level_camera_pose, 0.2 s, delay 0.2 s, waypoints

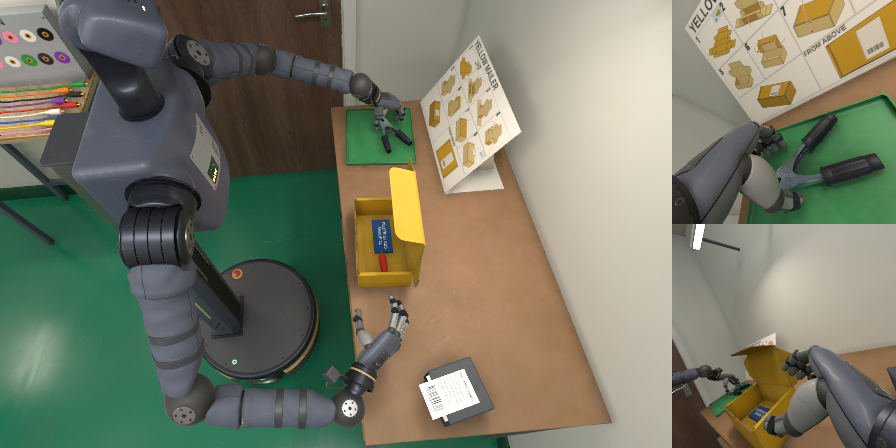R 56 880 297, -10 27 96, 90 -39 20, 70, tips 15 4 124, 21 90 125, 4 89 125, -13 90 121, -27 92 108. L 144 1015 1015, 1 100 4, -93 2 -38, 68, tips 15 -5 124, 21 -88 125, 4 -88 125, -13 -89 122, -27 -90 109. Base. Camera 1901, -3 86 51, 100 4 0
R514720324490527596590461520070t500500500i500500500m500500500r500500500l500500500 L536754504501600504407502462068t500500500i500500500m500500500r500500500l500500500 B500500500

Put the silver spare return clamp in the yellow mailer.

Rt500501500i500499501m500499500l500501500 L536758504501600504408502462070 B500500499
